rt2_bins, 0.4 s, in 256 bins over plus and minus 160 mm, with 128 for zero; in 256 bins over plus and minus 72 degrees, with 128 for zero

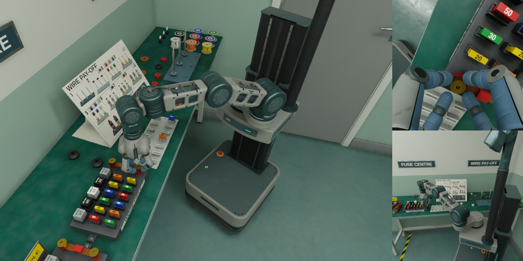R 650 -94 74, 0 0 -100, 17 -99 0, 29, tips 0 -24 157, 24 0 157, 0 24 157, -24 0 157. Base. Camera 1019 438 869, -57 -43 -70, -64 77 5

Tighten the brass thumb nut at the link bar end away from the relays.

0 128 128 128 128 128 211 204 128 128 128 128 128 128 128 128 128 127 128 128 128 128 128
